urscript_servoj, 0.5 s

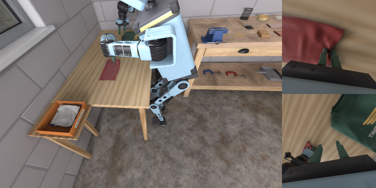R joints 138 74 -104 134 -92 84 104, 407 -317 996, 23 0 -97, -69 -70 -17, 44. L joints 108 -14 -104 61 -96 77 77, 486 -133 814, 7 4 -100, -1 -100 -4, 14. Torso joints 416. Base. Camera 55 823 1481, 13 -62 -77, -99 -11 -8
servoj([2.4126, 1.2931, -1.8222, 2.3312, -1.6100, 1.4702, 1.8238]) # right
rq_move(152) # right
servoj([1.8768, -0.2513, -1.8113, 1.0615, -1.6744, 1.3501, 1.3370]) # left
rq_move(223) # left
set_torso([0.416])
set_base([0.000, 0.000, 0.0000])

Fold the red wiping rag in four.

servoj([2.4132, 1.2917, -1.8218, 2.3300, -1.6093, 1.4706, 1.8238]) # right
servoj([1.8781, -0.2322, -1.8182, 1.0871, -1.6801, 1.3489, 1.3453]) # left
rq_move(239) # left
set_base([0.000, 0.000, 0.0001])
